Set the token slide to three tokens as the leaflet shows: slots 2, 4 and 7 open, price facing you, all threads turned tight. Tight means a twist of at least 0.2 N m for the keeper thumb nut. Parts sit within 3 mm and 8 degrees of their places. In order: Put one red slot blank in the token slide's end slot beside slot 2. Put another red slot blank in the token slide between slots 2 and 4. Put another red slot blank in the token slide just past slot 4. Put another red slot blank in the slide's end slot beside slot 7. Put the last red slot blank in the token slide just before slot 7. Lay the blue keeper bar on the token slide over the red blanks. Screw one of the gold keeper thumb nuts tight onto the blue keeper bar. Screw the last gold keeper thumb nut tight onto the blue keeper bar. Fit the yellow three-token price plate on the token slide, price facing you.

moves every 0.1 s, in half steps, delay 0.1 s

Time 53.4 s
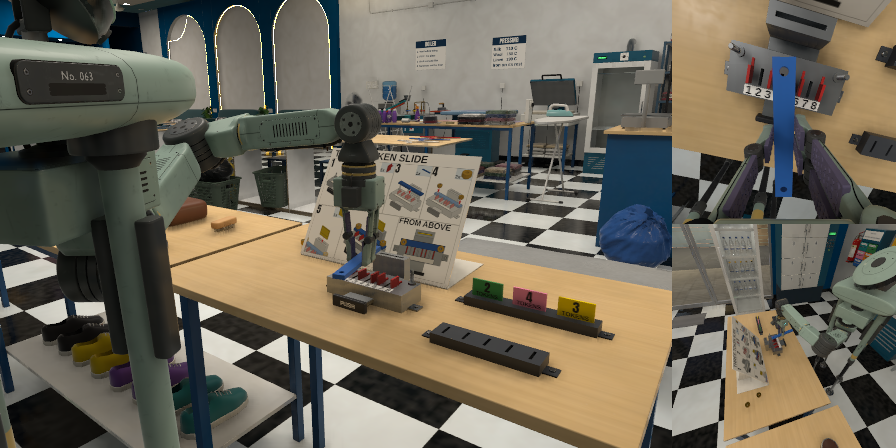C514 R509572480500600500592500461023e425522511

R510500519502462498500e504508504
R510500519500462498500e507524509
R508500519500462500500e507516505
R508500519500460502500
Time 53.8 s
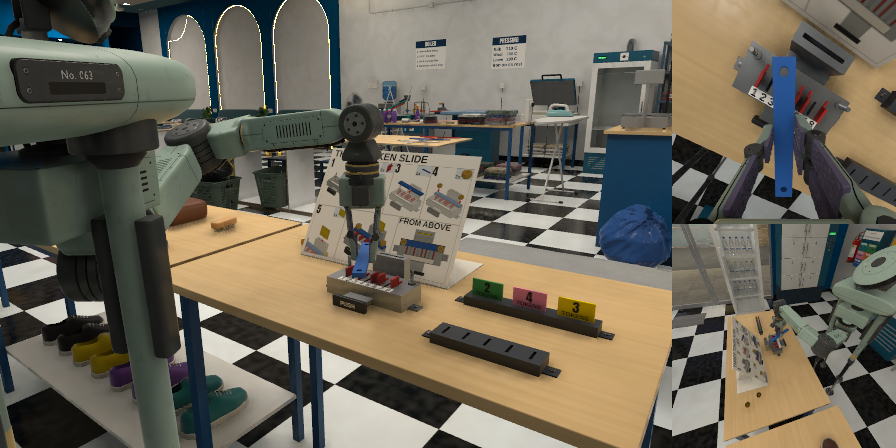C514 R511572484500600500599499488023e426523511

R510498519500462500500
R512500521500462500500
R510500519500462500500
R510500519500460500500
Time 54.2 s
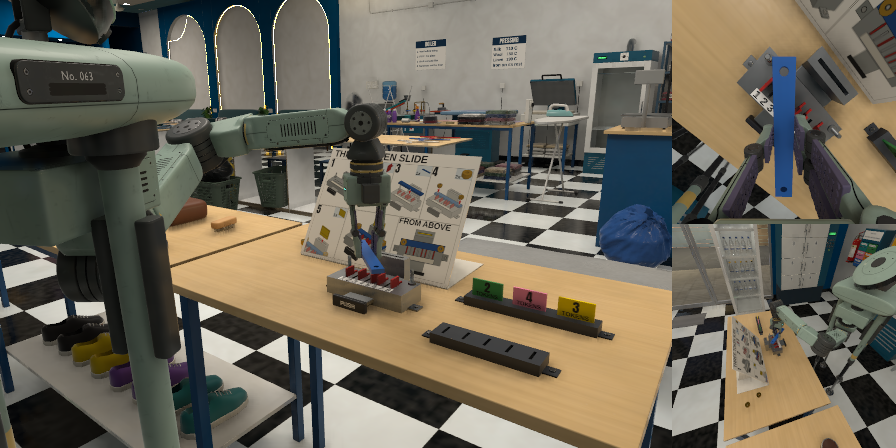C514 R513572488500600500599500516023e427522511

R508500519500462500500e504506502
R510500519500462500500e509520507
R510500519500462500500e509516505
R510500519502460500500e504502500
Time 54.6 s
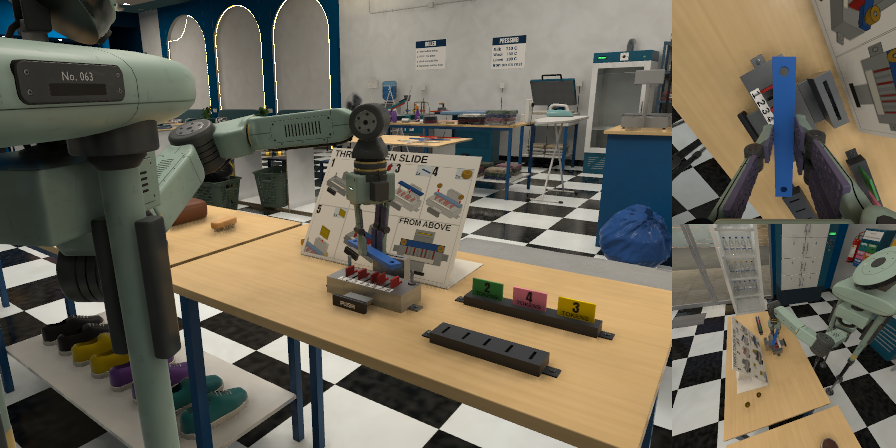C514 R515572492500600499590500543023e428523511

R508500519502462500500
R508502517500462500500
R508504515500462498500
R507508513500468500500
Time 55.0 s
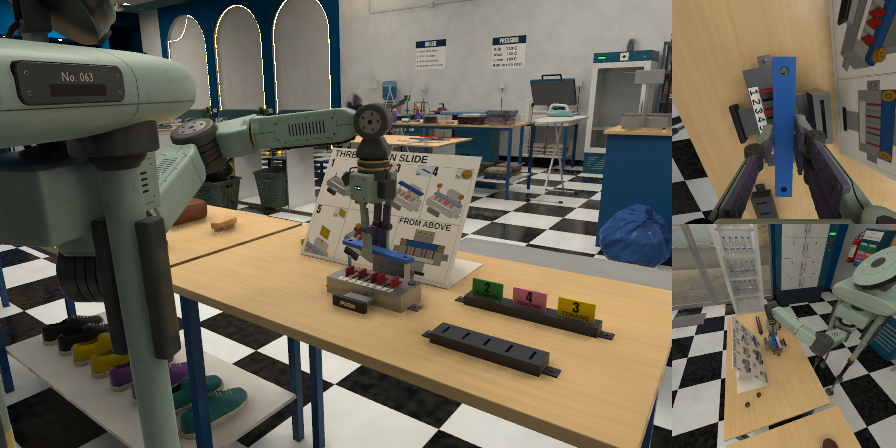C514 R517573496500600500574500567023e429523510

R505510514500476500500
R505518510500486500500
R503524506
R502518502
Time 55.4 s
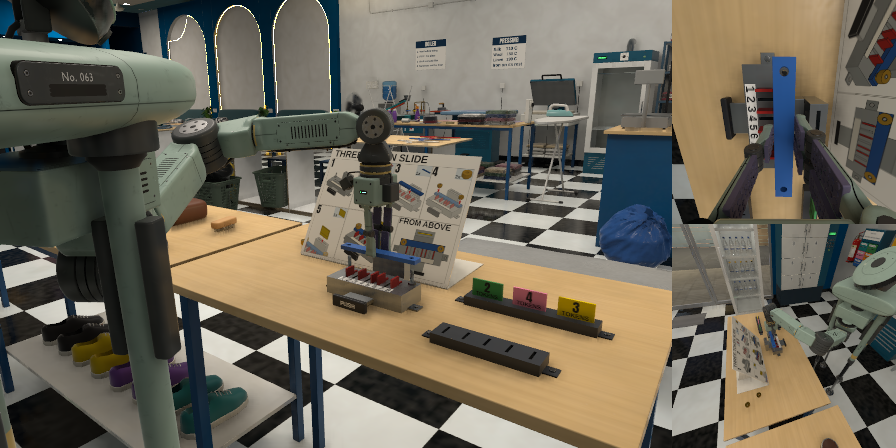C514 R518576499500600500563500578023e429523510

hold
hold
R500500500
R500502500
R500506500
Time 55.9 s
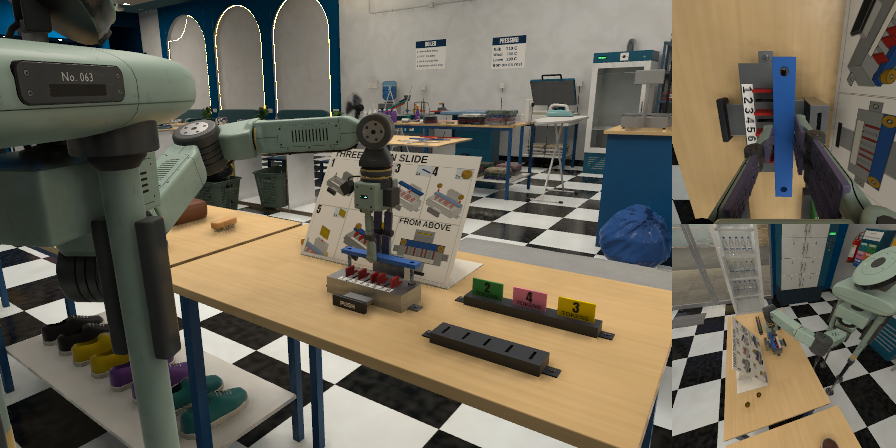C514 R519577499500600500563500577023e429524511

R500510498
R500514498
R500516500
R500524502
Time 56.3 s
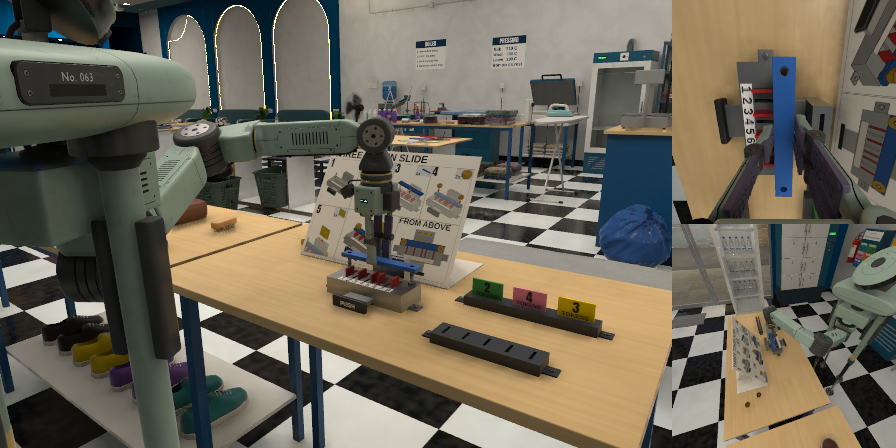C514 R519580498500600500563500577023e429524511

R500530500
R500526500
R500516500
R498508500
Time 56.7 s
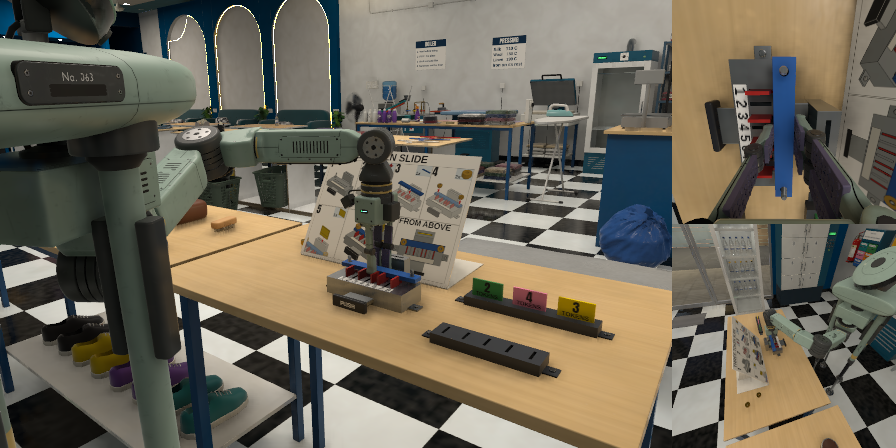C514 R519585499500600500563500577023e429526512

hold
R500500500
hold
R500500500500498500510
R500500500500498500507
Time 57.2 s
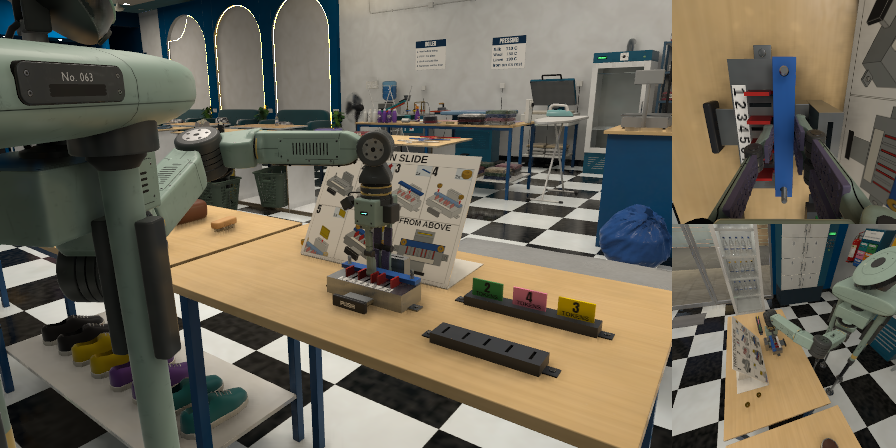C514 R519586499500600500563500577023e429527512

hold
hold
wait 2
R500486500
R500470500
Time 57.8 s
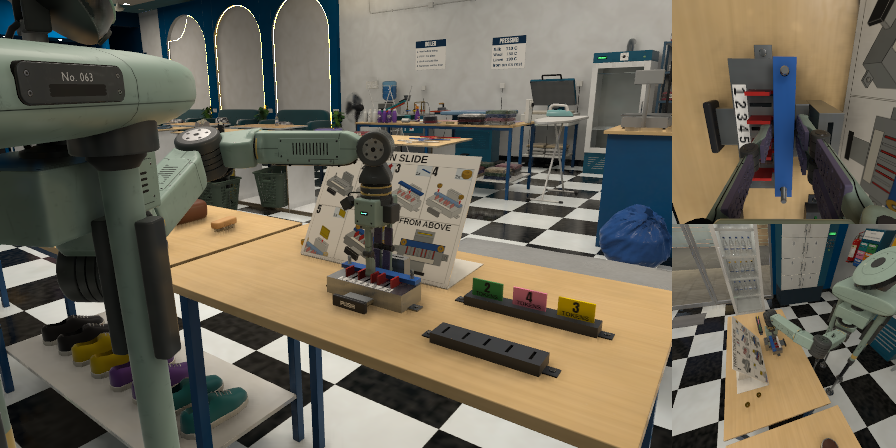C514 R519586499500600500563500578030e429527512

R500442500
R500424500
R500412500
R500408500e506466483
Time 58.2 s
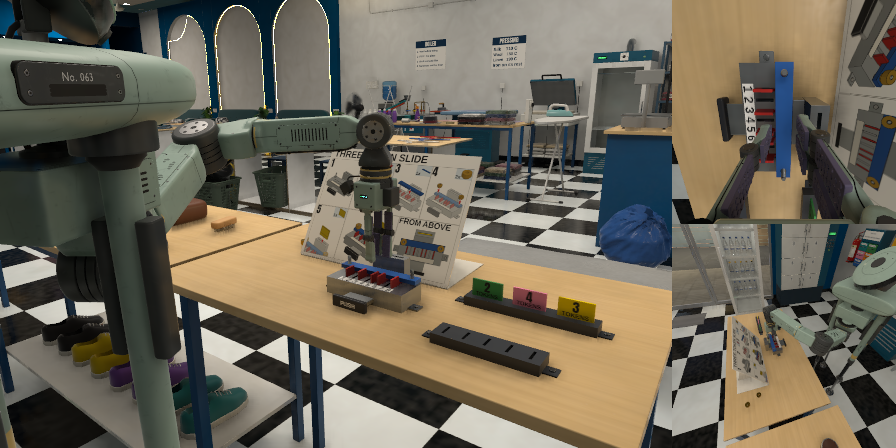C514 R519575499500600500563500578030e429522510

R500408500e508468483
R500410500e510466481
R494416503e506466479
R485430510500498500500e494472485
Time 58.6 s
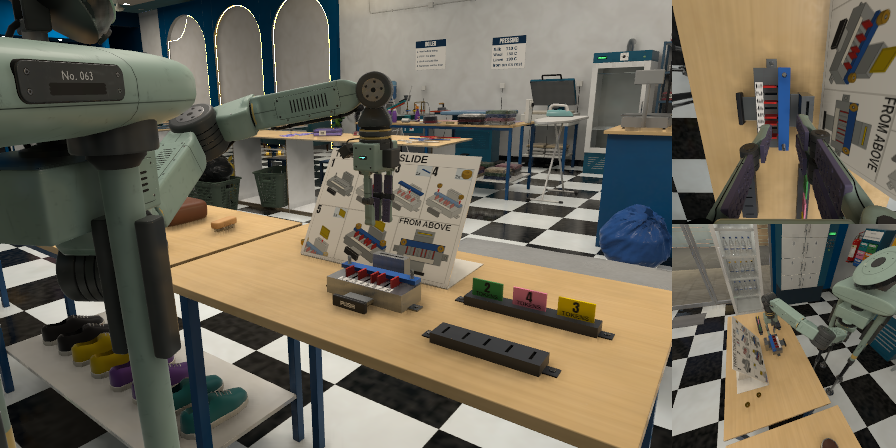C514 R518556499500600500563500578030e431515506

R461456526500492500500e467482495
R436480543500486500504e440492506
R417496553500484500500e421500510
R412500558500482500506e416504509
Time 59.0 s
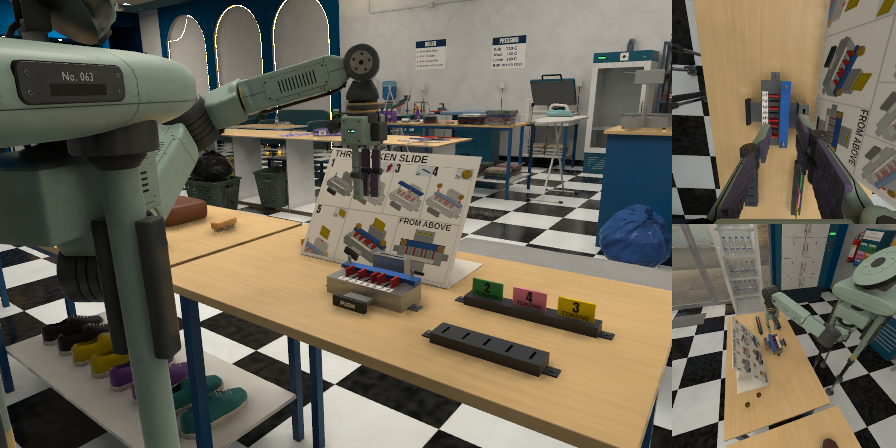C514 R511545504501600500559500581030e424511505

R412500564500480502500
R415500571500480502507
R422500583500480502500
R437502589500482500500
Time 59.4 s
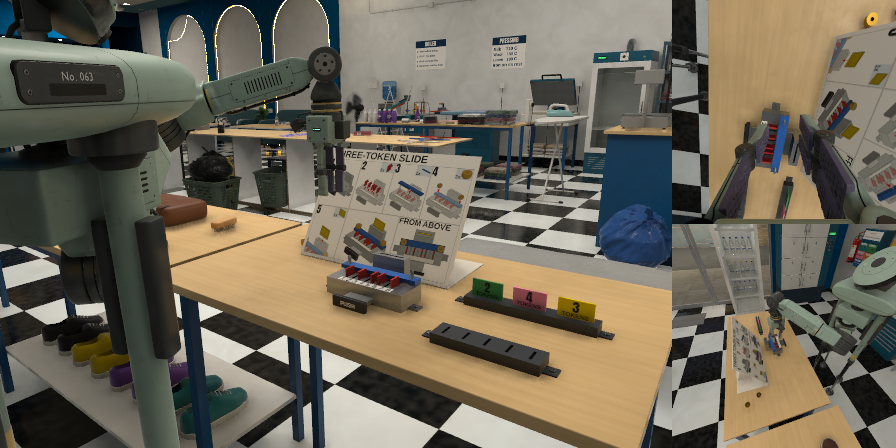C514 R493545517500600500547500588037e407512506

R450502598500484500500
R463502603500486502503
R477500607500486502500
R486500610500486502500
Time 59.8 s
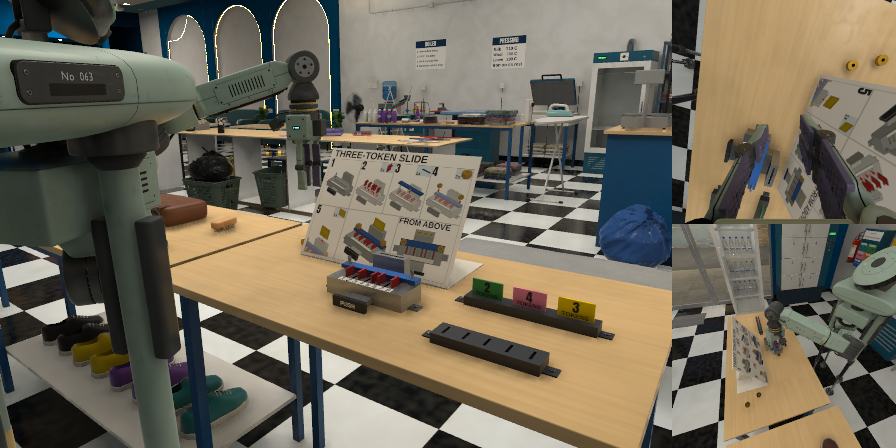C514 R481545537501600500536500593040e401514507

R490500614502486500500
R493500609502488500500
R495500607504488500500
R495502603504488502504
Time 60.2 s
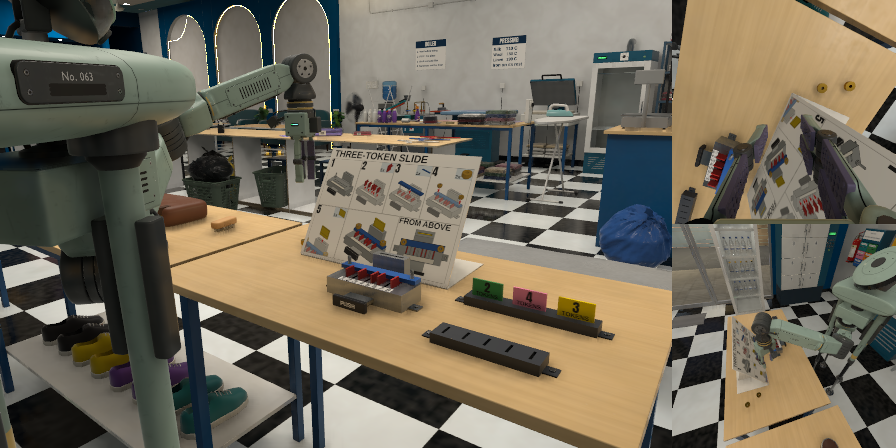C514 R478545560500600499527501596040e411516509

R495506581502490502500
R500510552502494500500
R500512540504494500500
R502512540504494502500
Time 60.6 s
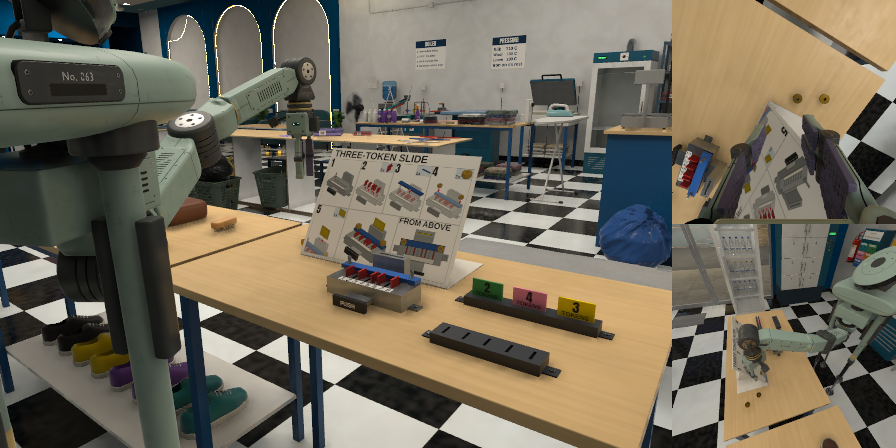C514 R477546576500600498520502598044e428519509

R500518534502494502500
R503536524
R498554520502496502500
R499568512
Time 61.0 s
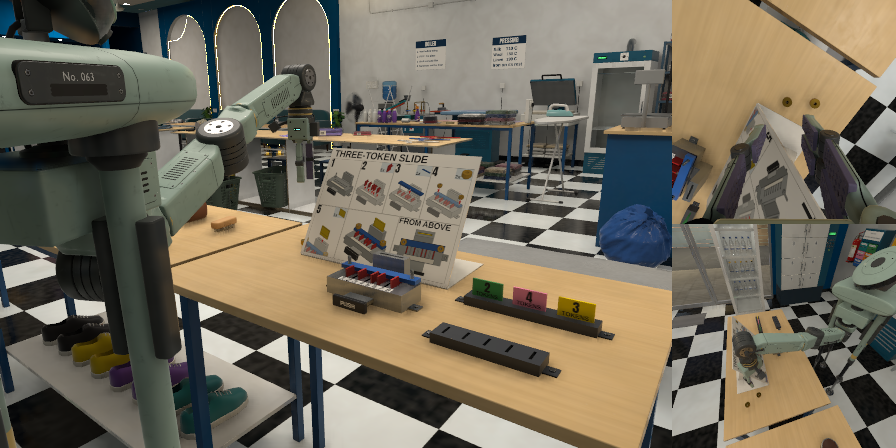C514 R477551583500600499516501599044e441523507

R500568504502496500500
R502568498500496498500
R502566500
R502570500500498498500
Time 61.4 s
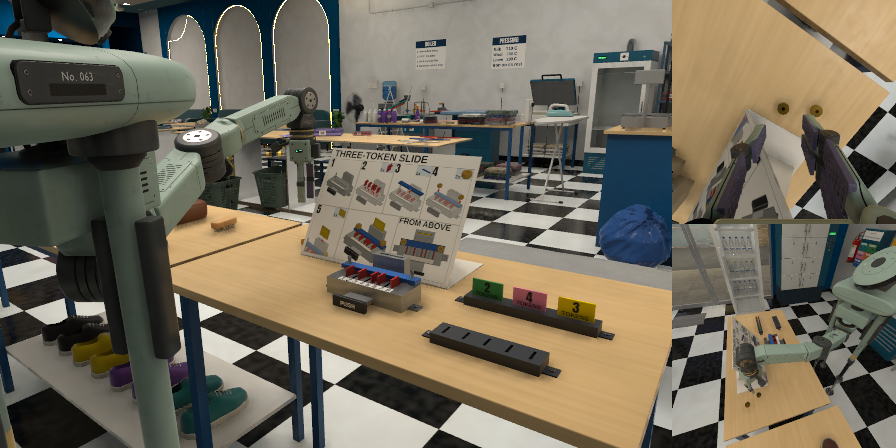C514 R477565584499600500513500599044e427528513

R500570500500496500500
R498568500500496500500
R500566500
R500554500500498498500
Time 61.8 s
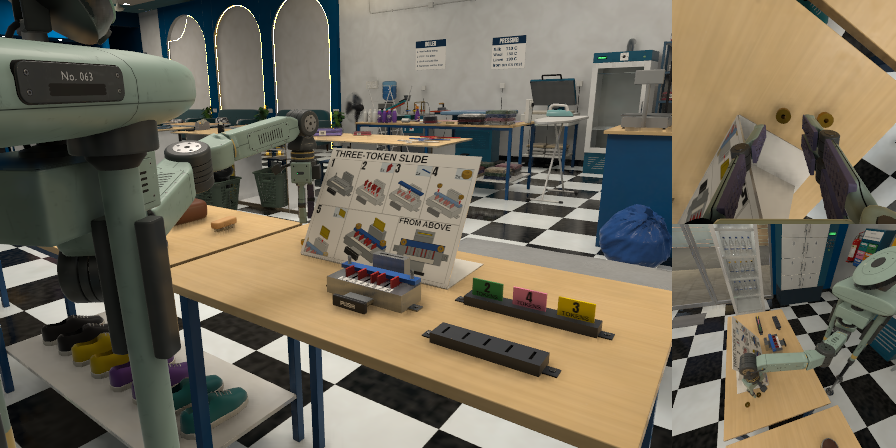C514 R477580584500600500511500599044e421535516

R500538500
R500520500500498500500
hold
hold
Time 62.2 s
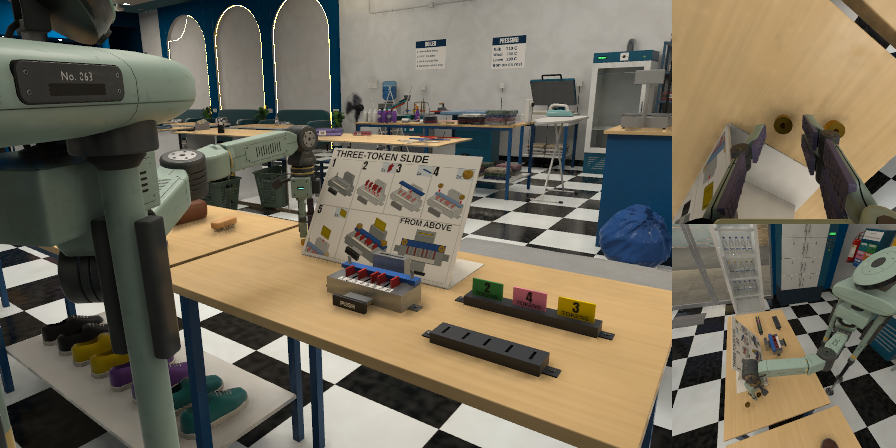C514 R477588585501600500510500600044e418538517

R502502500500502500497
R502506500500508502500
R500512500500516502493
R500520500500524502500
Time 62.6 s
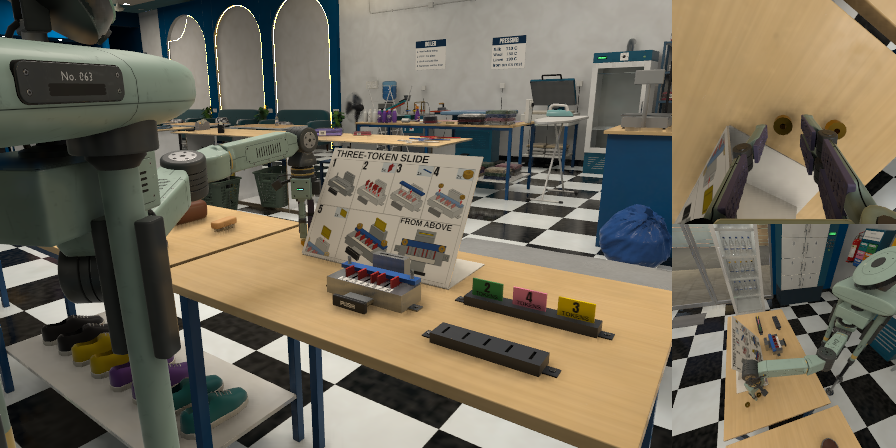C514 R477589585501600500512500599041e418539517

R500526500500528500497
R500522500502526500500
R500516500502520502500
R500508500500512502500
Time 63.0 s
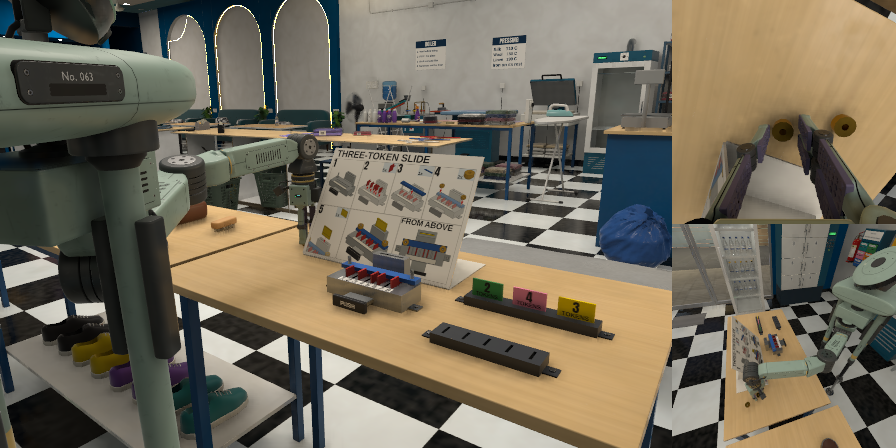C514 R477593584501600500531500595035e417541517

hold
hold
R500500500500500500465
hold
hold
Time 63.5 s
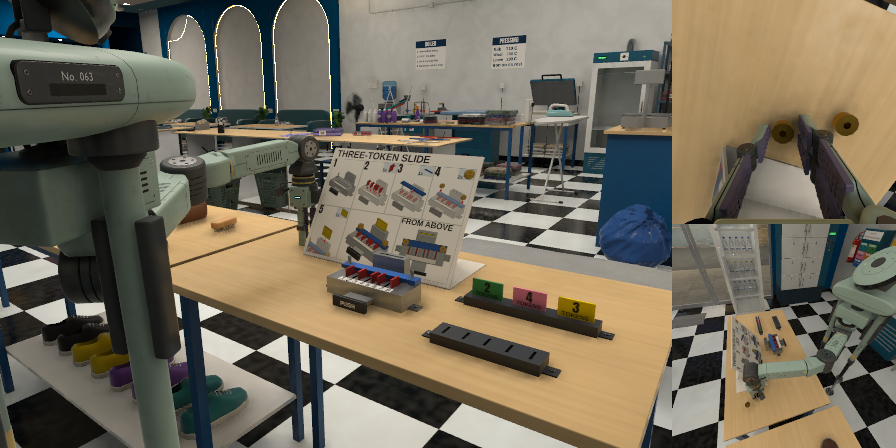C514 R477594584500600500535500594035e417541517

hold
hold
hold
hold
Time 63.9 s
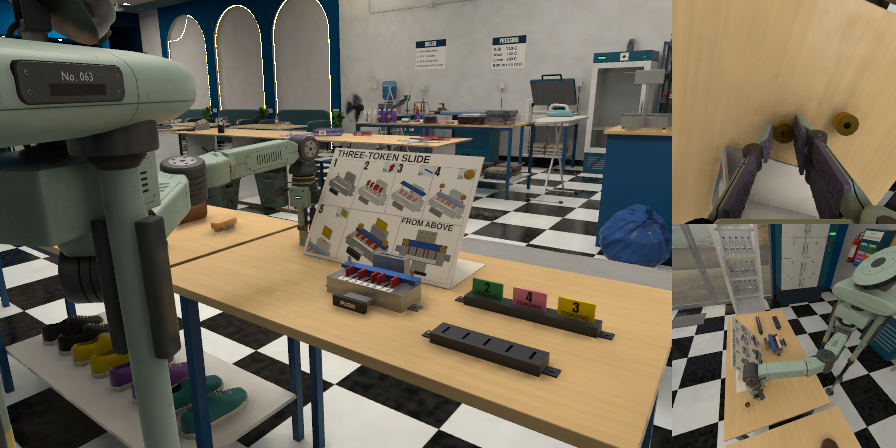C514 R477594584500600500535500594025e417541517

hold
hold
hold
R500486500
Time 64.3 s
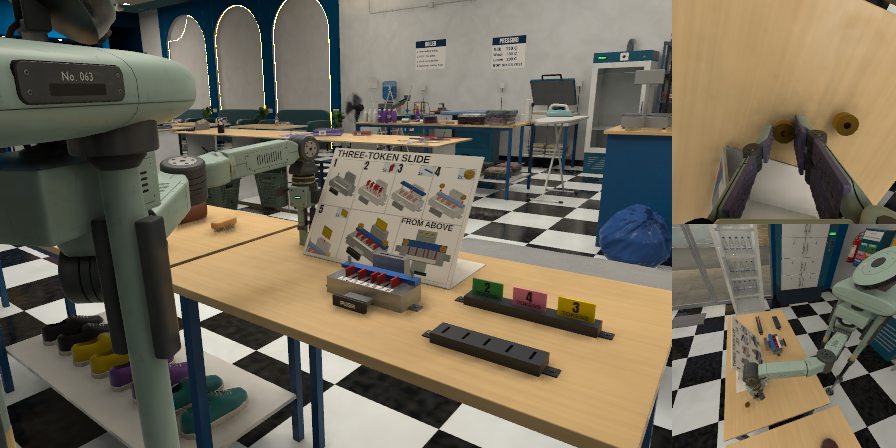C514 R477594584500600500535500594025e417541517

R500470500
R500444500
R500424500
R500414498
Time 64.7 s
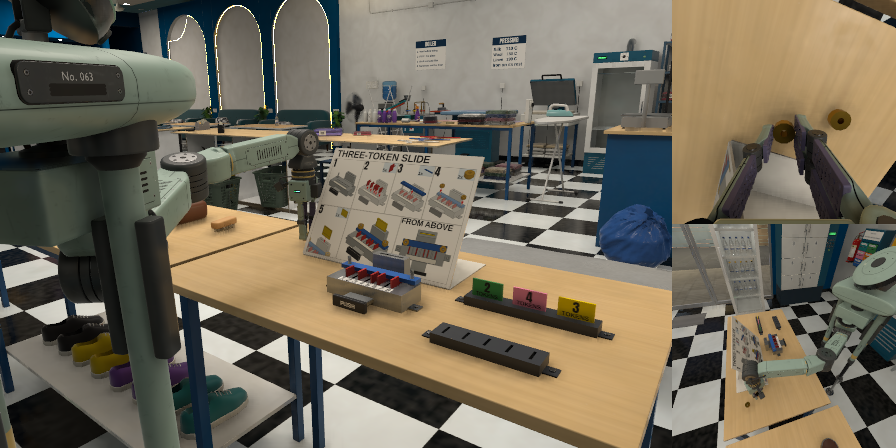C514 R477588585500600500535500594025e418539517

R500410498
R500412498
R499414490
R495428468
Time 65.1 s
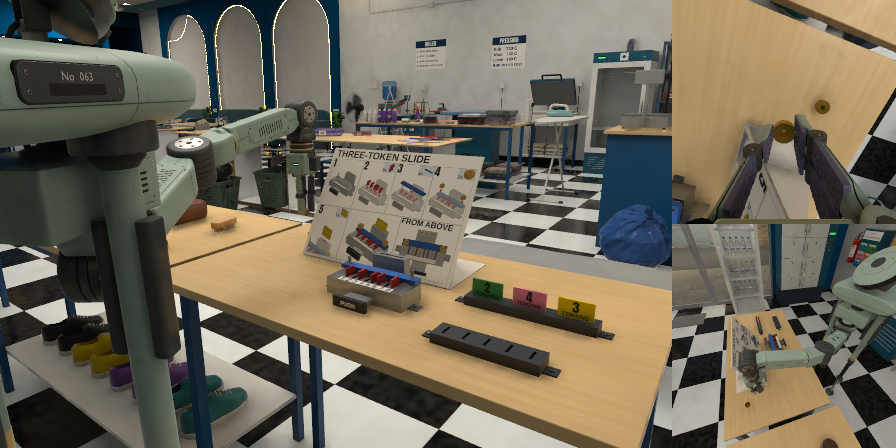C514 R477570584500600500535500594025e424531514

R488448445500502502500
R481474420500504500500
R480490402
R478500390498504500500
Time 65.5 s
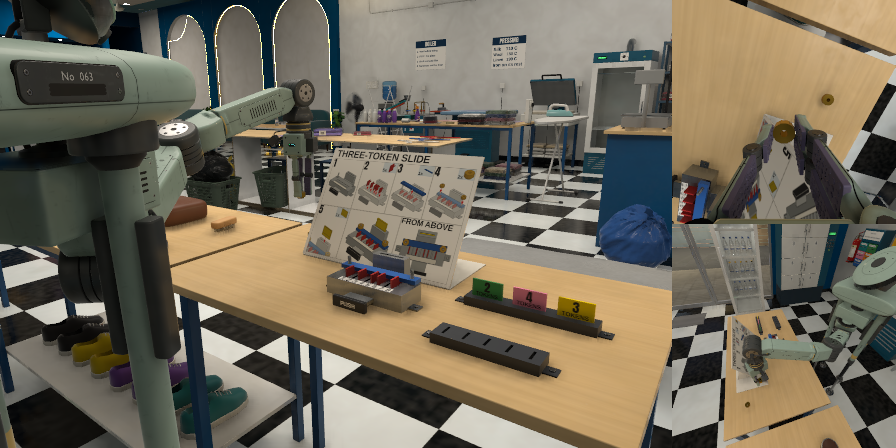C514 R475559574500600501536499593025e414523512

R478500392496506500500
R478502390496506500500
R476500390496504498500
R478500392498504500500
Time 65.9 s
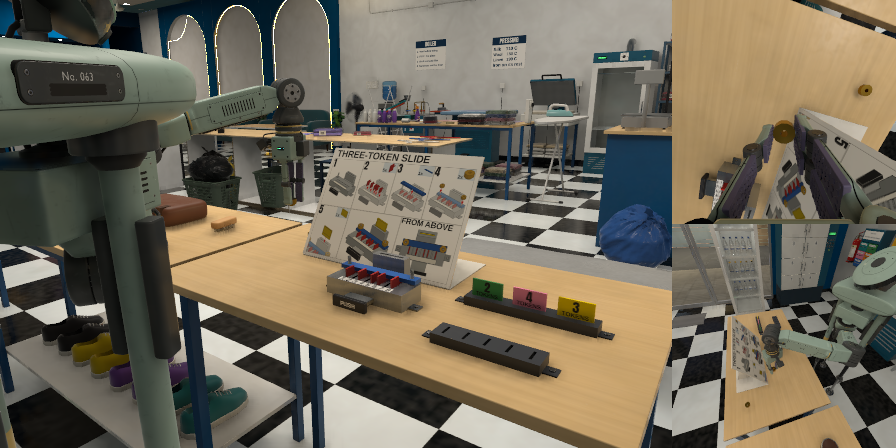C514 R470558552500600501539499592025e394519508

R480500391498504500500
R488502391496506500500
R503502391496506500500
R530500404498508500500
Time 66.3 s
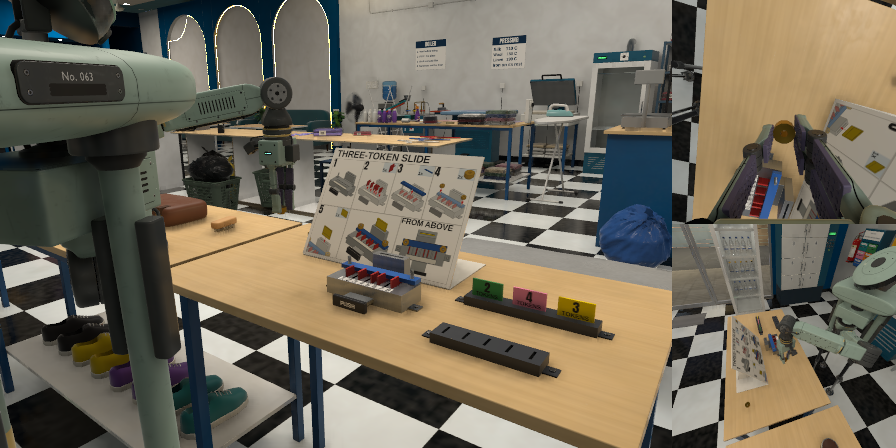C514 R467558529500600501542499591025e382516502

R556500418498508500500e537494512
R582500443498508500500e572518537
R601502465498510498500e595522540
R607502485498510498500e603508527
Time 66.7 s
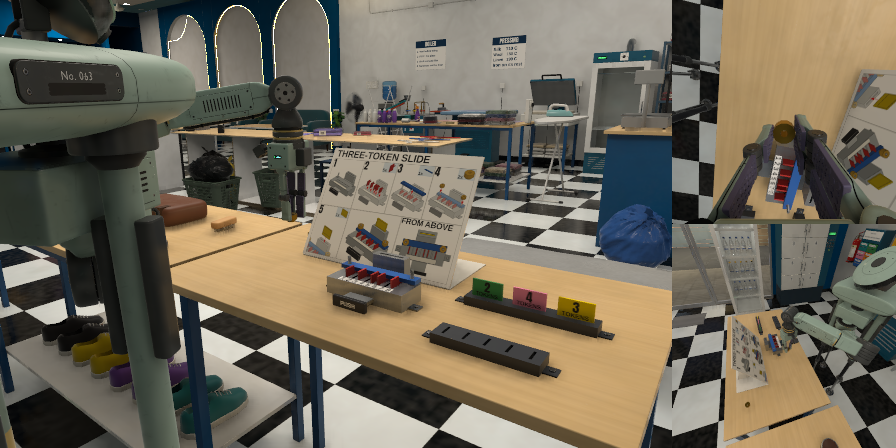C514 R477558513499600501547500588025e389515504

R608502491500508498500e602498515
R596502492502506498500e591498508
R578508496502506498500
R548520499
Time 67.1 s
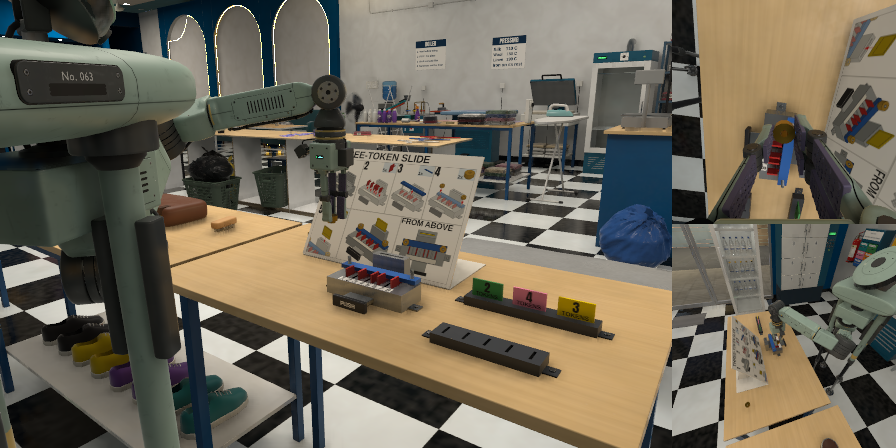C514 R498559510499600500552501585025e410516509

R524534499
R506542501
R502544500
R500546500
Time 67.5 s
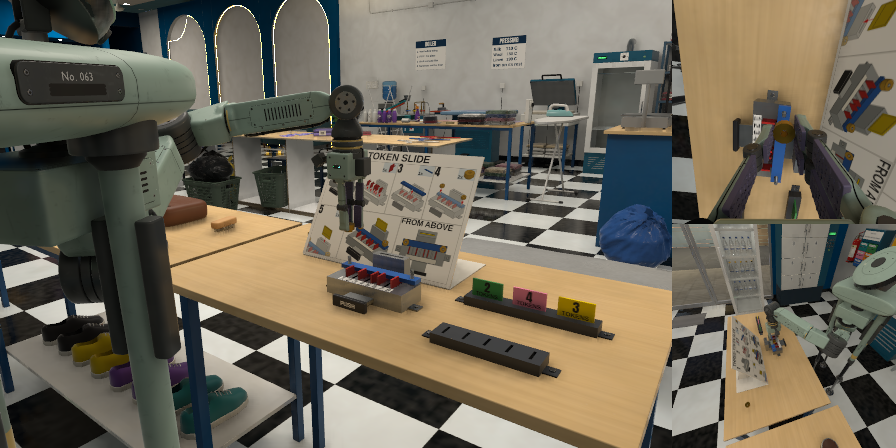C514 R505565510500600500554500584025e416518510

R500544500
R498538500
R498532500
R500516500
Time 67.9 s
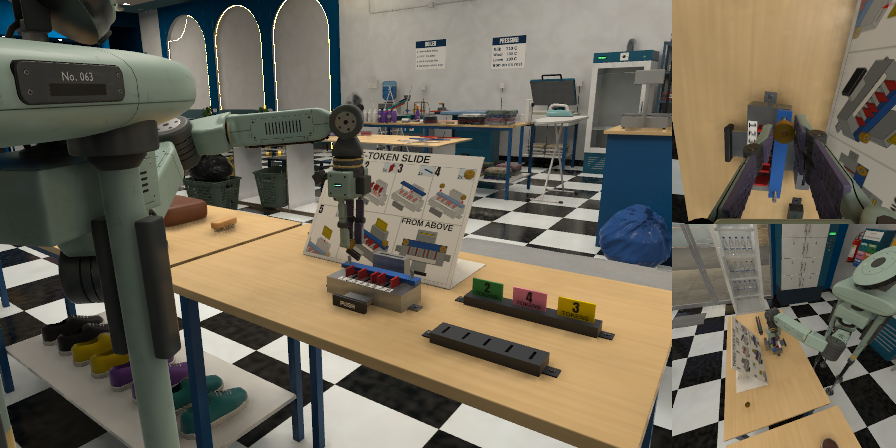C514 R505574510500600500554500584025e415522511

R500504500
hold
hold
R500504500500494500500
R502510500500488500500
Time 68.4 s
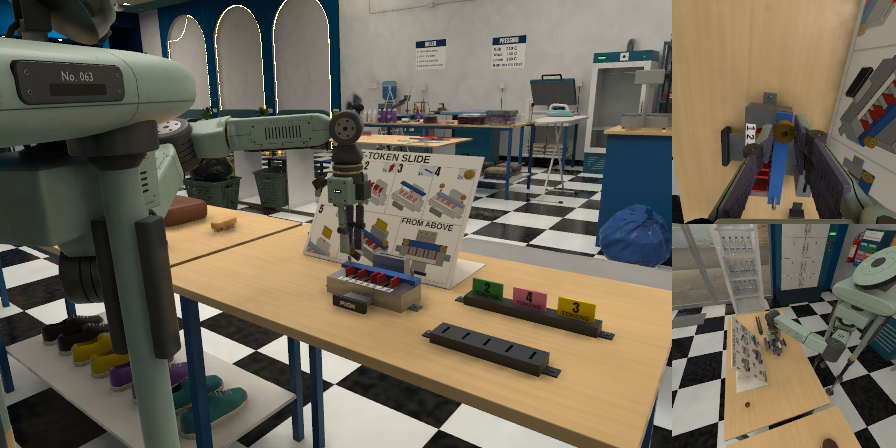C514 R505576510500600500554500584025e415522512

R502514500500484500500
R500516500500484500500
R500518500500482500500
R500518500500482500500
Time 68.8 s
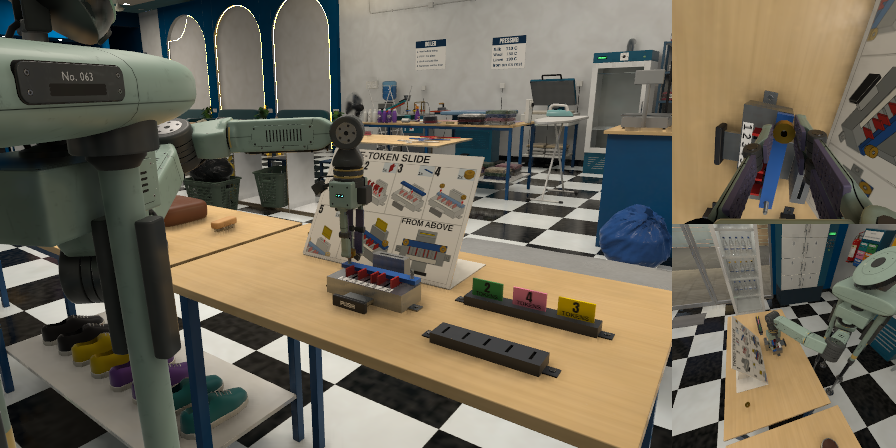C514 R505579509500600500545500589025e415523512

R500512500500488500500
hold
hold
R500502500500546500500e501520508
